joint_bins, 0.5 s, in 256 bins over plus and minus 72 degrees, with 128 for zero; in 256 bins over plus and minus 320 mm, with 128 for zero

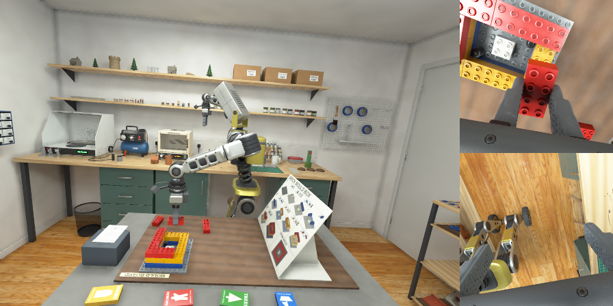R joints 9 126 20 105 -46 105 -156, 297 -358 1283, 0 0 -100, 0 -100 0, 110. L joints 35 103 -58 101 -83 65 10, 300 536 946, 2 0 -100, 18 -98 1, 30. Torso joints 468. Base. Camera 117 1319 1379, -2 -98 -18, -100 1 7

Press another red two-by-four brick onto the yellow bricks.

128 128 128 128 128 128 128 255 126 120 129 122 124 129 116 47 128 128 128 128
